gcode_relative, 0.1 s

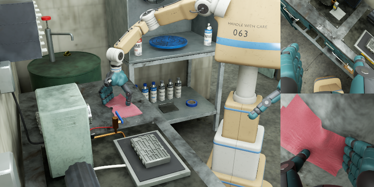R 261 -659 26, 0 0 -100, -2 -100 0, 102, tips 0 -66 180, 43 62 183, 14 62 183, -14 62 183, -43 62 183. L 595 176 248, 53 -21 -82, -6 -98 21, 156, tips 0 97 180, 43 -93 183, 14 -93 183, -14 -93 183, -43 -93 183. Camera 1656 127 837, -82 -38 -44, -41 91 -2

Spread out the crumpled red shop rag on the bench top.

T1 G91 G1 X0.2 Y-1.8 Z-0.1 A0.0 B0.0 C0.0 S116.9
T1 M100 (thumb) 0.0 -2.0 0.2
T1 M100 (index) 0.0 1.6 0.0
T1 M100 (middle) 0.0 1.6 0.0
T1 M100 (ring) 0.0 2.1 0.0
T1 M100 (little) 0.0 1.6 0.0
